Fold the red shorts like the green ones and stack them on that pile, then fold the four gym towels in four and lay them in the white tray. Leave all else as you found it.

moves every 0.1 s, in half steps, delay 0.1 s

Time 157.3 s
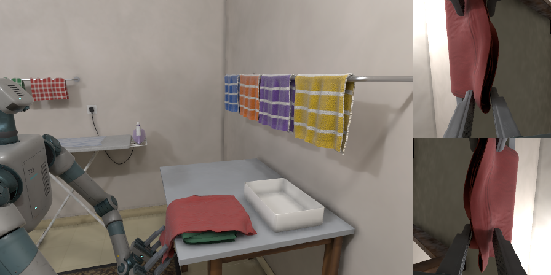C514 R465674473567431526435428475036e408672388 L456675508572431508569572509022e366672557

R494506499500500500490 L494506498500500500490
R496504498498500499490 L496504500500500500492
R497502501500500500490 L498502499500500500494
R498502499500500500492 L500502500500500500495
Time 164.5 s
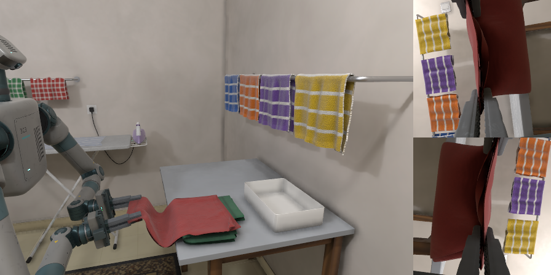C514 R439631468593486535487401495007e397635362 L430631501598486511513599502007e345635576

R498450499e502446501 L499450502e502446501
R498450499e502446501 L500450500e502446501
R498450499e502446501 L498450499e502446501
R498448499e502446501 L498448499e502446501
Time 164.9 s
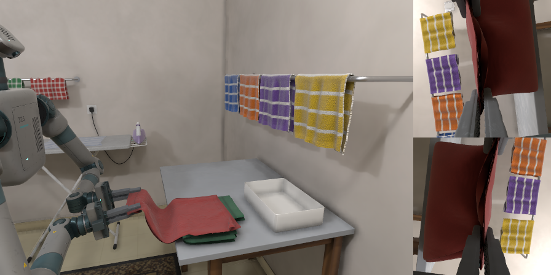C514 R439623467593486535487401495007e397626362 L430622501598486511513599502007e344625576

R498450499e502446501 L498450499e502446501
R498452499e502446501 L498452499e502446501
R498458499e502446501 L498458499e503446499
R498466499e502454501 L498466499e503454499
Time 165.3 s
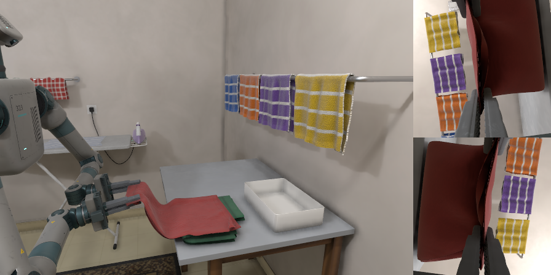C514 R439614467593486535487401495007e396617362 L430614501598486511513599502007e344616576

R498478499e502468501 L498478499e502468501
hold
hold
hold
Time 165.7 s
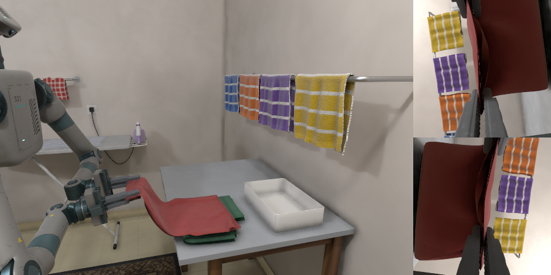C514 R439609467593486535487401495007e396611362 L430609501598486511513599502007e344610575

R507494503497500507500 L507496503499500506500
R515490504496500515500 L515490504498500514500
R525486507492500523500 L525486508497500523500
R530484506491500527500 L531484509496500529500
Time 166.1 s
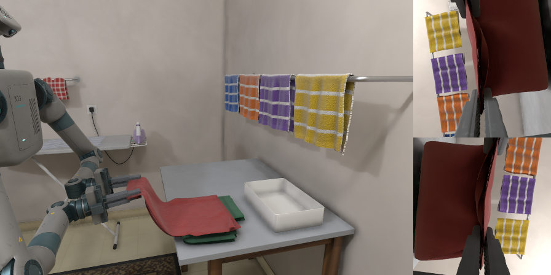C514 R440609468593490535490401496007e397610362 L432608502599490511510599502007e345610576

R534482508487500529500 L533482510495498533500
R534482508486500533500 L535482509496498535500e550482504
R535482509487500536500 L535482509495498537500e560478502
R535482509486500538500 L537482509493500541500
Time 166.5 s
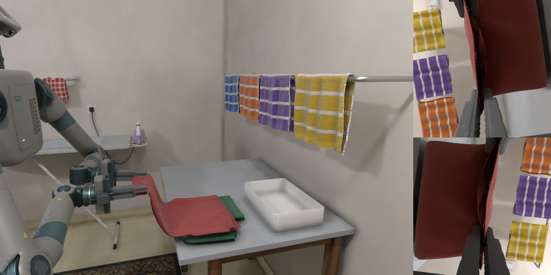C514 R446606469593508535507400503007e402608363 L437606503599508512492600499007e350608577

R535482509485500539500e568470540 L537484509493500543500
R533482510484500541500e572464544 L535484509494500545500
R533484510484500543500e575460549 L534484508494500545500
R531484509483500545500e573458553 L532484507495500548500
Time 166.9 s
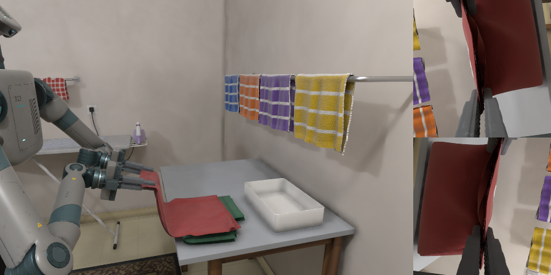C514 R453603471589532533530405511007e412604369 L444603505594532511468595496007e362603577

R529486508480498546500 L529488508495500548500
R527488507480498546500 L527488507495500548500
R527490507482500547500 L527490507493500547500
R523490508483500545500 L525490507492500549500
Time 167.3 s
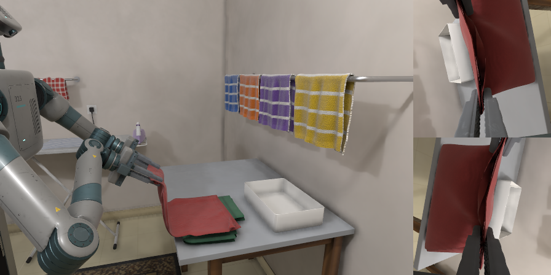C514 R459600472577557529553418520007e424597377 L450600506582557510443582493007e375597574

R521490507483500545500 L522492505493500547500
R519490506484500543500e556444548 L520492504493500547500e573440488
R517492505484500543500e560430537 L518492503494500545500e571428498
R515492504484500541500e562422529 L515490504494500543500e569420506
